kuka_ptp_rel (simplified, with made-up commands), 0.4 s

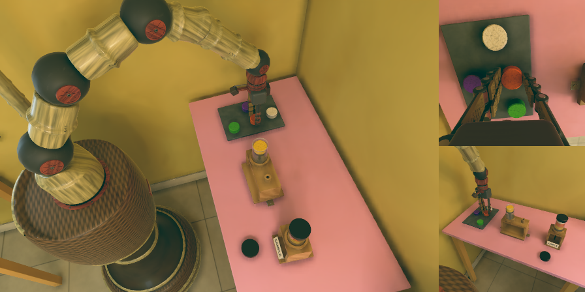R joints -10 38 27 75 -1 40 20, 678 115 58, -1 -1 -100, -17 -99 1, 40. Torso joints 264. Base. Camera 369 -556 1035, 11 52 -85, 93 -34 -9

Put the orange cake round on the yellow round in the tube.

PTP_REL {A1 0.05, A2 -0.85, A3 -0.45, A4 0.18, A5 0.02, A6 1.16, A7 -0.07}
GRIP(40.2)
